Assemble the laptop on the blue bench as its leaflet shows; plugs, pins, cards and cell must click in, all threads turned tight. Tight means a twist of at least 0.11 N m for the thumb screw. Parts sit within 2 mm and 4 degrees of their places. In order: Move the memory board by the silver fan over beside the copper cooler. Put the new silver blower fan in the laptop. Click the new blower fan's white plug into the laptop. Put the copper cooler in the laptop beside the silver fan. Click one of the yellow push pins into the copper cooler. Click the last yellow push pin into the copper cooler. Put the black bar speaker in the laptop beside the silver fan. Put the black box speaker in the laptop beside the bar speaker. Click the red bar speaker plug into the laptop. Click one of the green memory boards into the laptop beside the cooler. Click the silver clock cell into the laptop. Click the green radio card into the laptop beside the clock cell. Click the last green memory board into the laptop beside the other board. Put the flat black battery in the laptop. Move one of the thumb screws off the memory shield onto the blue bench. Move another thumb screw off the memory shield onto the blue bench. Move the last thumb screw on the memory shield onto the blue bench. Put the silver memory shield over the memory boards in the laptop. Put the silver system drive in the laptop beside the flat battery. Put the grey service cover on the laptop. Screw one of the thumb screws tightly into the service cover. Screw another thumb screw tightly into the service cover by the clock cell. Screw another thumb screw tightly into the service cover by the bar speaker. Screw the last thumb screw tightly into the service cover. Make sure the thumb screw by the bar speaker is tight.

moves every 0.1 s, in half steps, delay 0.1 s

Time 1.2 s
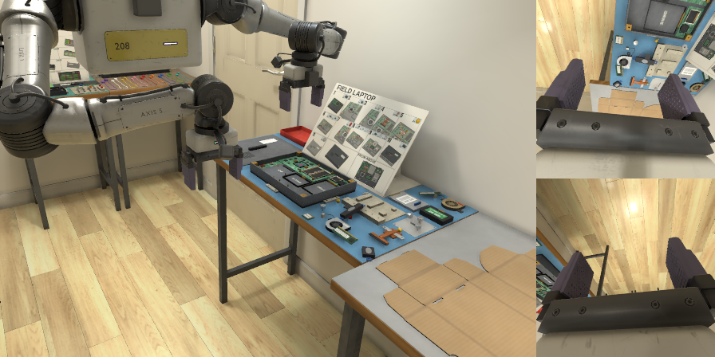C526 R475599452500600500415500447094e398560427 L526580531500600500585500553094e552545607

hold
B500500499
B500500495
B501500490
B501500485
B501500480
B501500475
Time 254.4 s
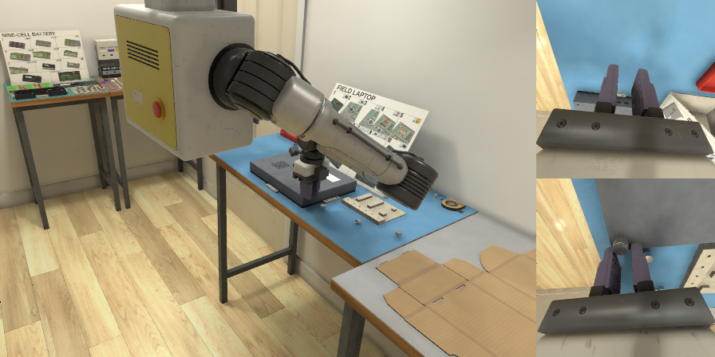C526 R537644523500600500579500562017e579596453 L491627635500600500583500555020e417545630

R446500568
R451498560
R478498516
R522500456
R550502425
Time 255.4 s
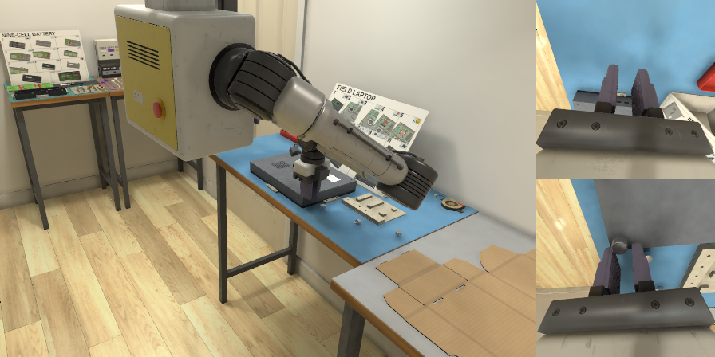C526 R535644525500600499578501562018e578597456 L491627634500600500583500555020e417545630

R479498514
R521500458
R551502429
R547502447
R520500491
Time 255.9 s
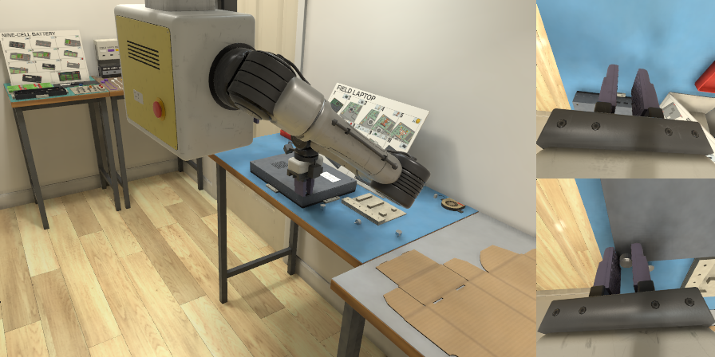C526 R534644525500600500578500562017e578598456 L491627636500600500583500555020e417545630

R479500543
R451500571e478512580
R456498556
R479498514
R519500459
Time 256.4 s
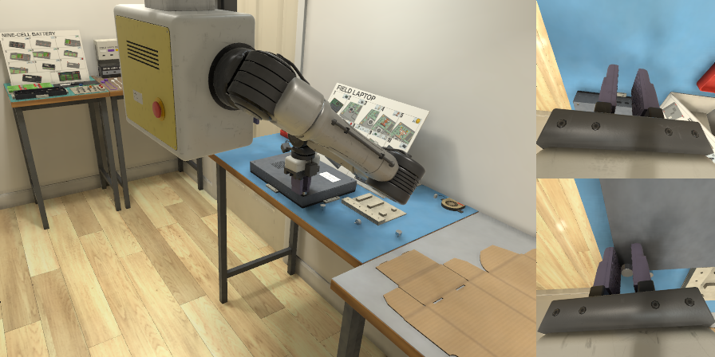C526 R530644532500600500578500562017e576598464 L491627635500600500583500555020e417545630

R549500429
R545500448
R522500490
R479500543
R449500571
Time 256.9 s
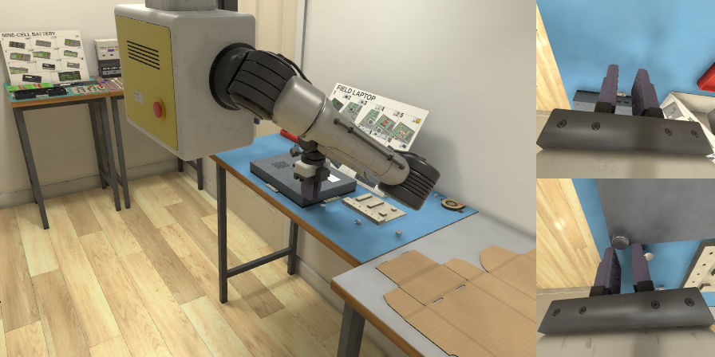C526 R537644523500600500578500562017e579596453 L491627634500600500583500555020e417545630

R454500557
R479498514
R521500458
R548502427
R539500442
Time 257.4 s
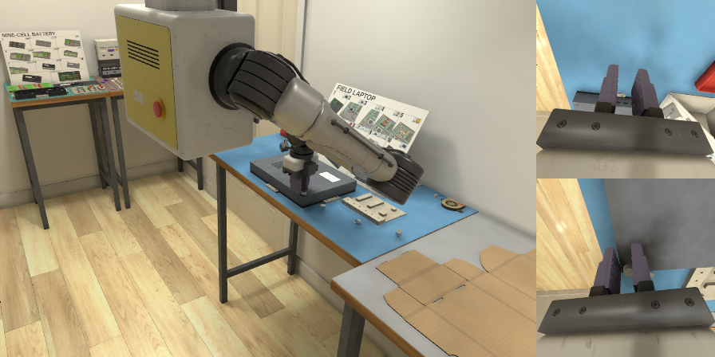C526 R531644529500600500578500562017e576598461 L491627636500600500583500555020e417545630

R514500474
hold
hold
R505500507
R506500517
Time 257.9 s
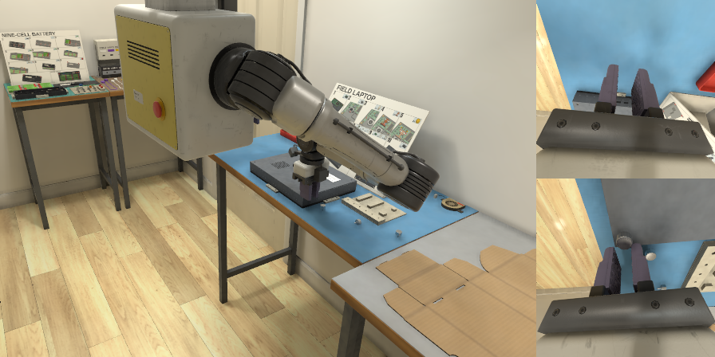C526 R536644522500600500578500562017e579596452 L491627635500600500583500555020e417545630

R480500545
R452500568
R453498559
R476498517
R519500459
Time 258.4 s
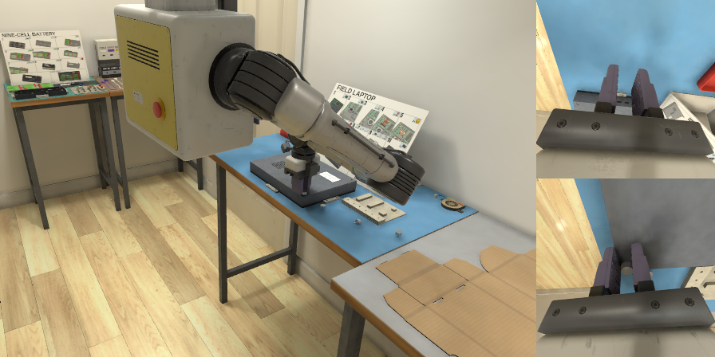C526 R530644532500600499578500562017e575599464 L491627635500600500583500555020e418545630

R550502427
R548502445
R523502487
R479500543e493502545
R452498573
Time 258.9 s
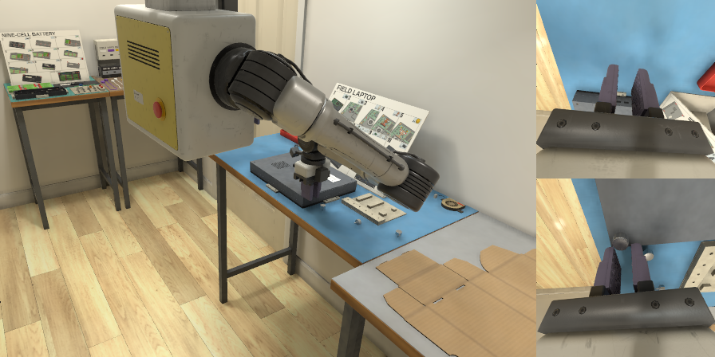C526 R537644522500600500578500562017e579596453 L491627634500600500583500555020e417545630

R462498554
R490498512
R514498480
R520500474502500499483
R513500483
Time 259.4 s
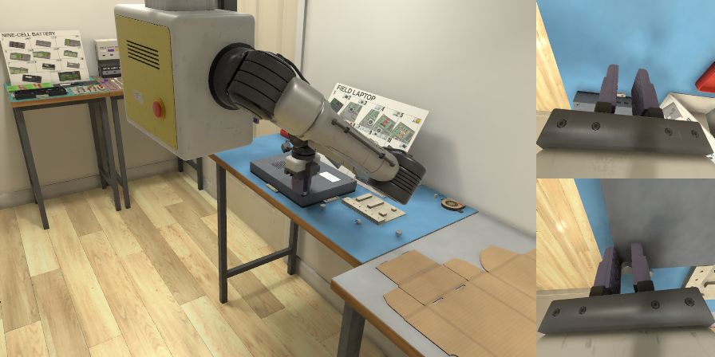C526 R531644529500600499578500562017e577598461 L491627635500600500583500555020e417545630

hold
hold
R499500503500508500500
R499500503500544500500
R499500503500586500500
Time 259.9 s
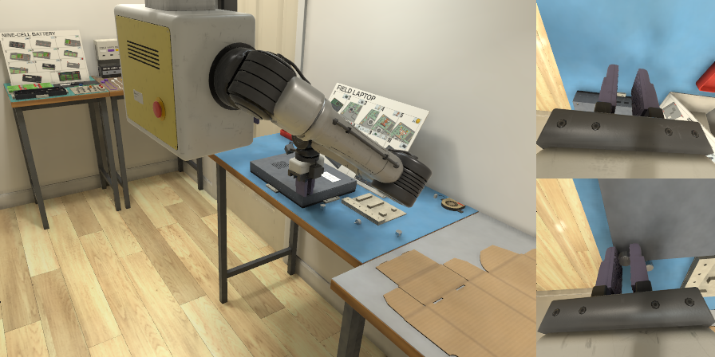C526 R533644527500600500580500561014e577598458 L491627635500600500583500555020e417545630

R501500502500608500500
R500500500500610500500
R500500500500610500500
R500500500500604500500e471536489
R500500500500566500500
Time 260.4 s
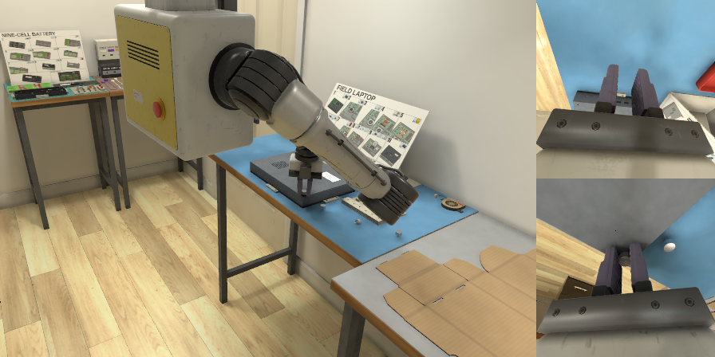C526 R533644527500600500597500475014e570608455 L491627635500600500583500555020e417545630

R500500500500526500500
hold
hold
R500500500500500500510
hold
hold
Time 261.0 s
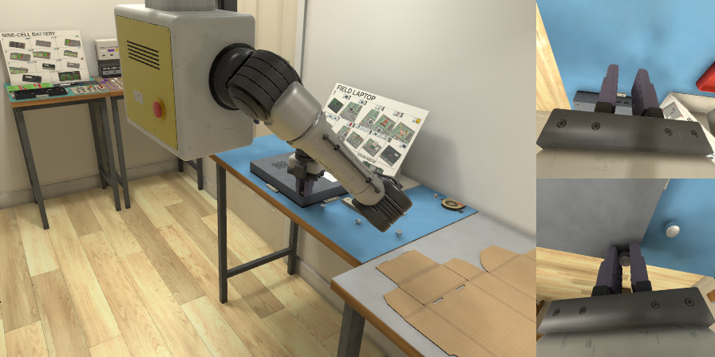C526 R533644527500600500585500448014e568610454 L491627635500600500583500555020e417545630

hold
hold
hold
R500498500
R500486500
R500472500e518480508
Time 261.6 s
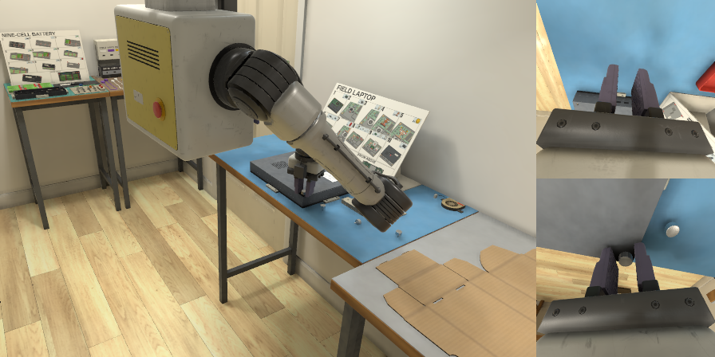C526 R533644527500600500585500448024e568610454 L491627635500600500583500555020e417545630

R500466500e528466513
R502470499e530464513
R500482500e518478508
Re508492504
hold
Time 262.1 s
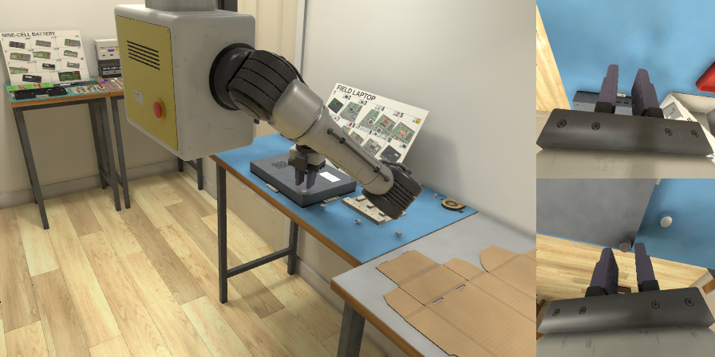C526 R533637527500600500585500448024e573604457 L491627635500600500583500555020e417545630

hold
R526500484500500500503
R554500468500498500500
R582502450500496500500
R597502440500496500500
